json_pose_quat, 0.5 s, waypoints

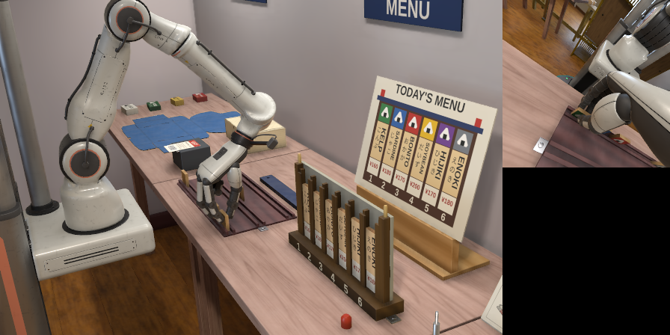R 387 -68 45, 0 1 -100, -100 -1 0, 8, tips 22 51 177, 34 81 179, 9 81 179, -14 57 94, -30 55 85. Base. Camera -73 -1465 732, 34 87 -36, 92 -39 -8
{"arm": {"position": [0.387, -0.068, 0.045], "rotation": [0.004, -0.710, 0.704, 0.001], "gripper": 0.008, "thumb": [0.022, 0.051, 0.177], "index": [0.034, 0.081, 0.179], "middle": [0.009, 0.081, 0.179], "ring": [-0.014, 0.057, 0.094], "little": [-0.030, 0.055, 0.085]}, "base": [0.000, 0.000, 0.000]}

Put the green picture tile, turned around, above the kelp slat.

{"arm": {"position": [0.391, -0.070, 0.080], "rotation": [0.003, -0.734, 0.679, 0.001], "gripper": 0.000, "thumb": [0.023, 0.067, 0.172], "index": [0.032, 0.072, 0.176], "middle": [0.009, 0.073, 0.175], "ring": [-0.014, 0.057, 0.090], "little": [-0.029, 0.055, 0.080]}, "base": [-0.001, 0.000, 0.000]}
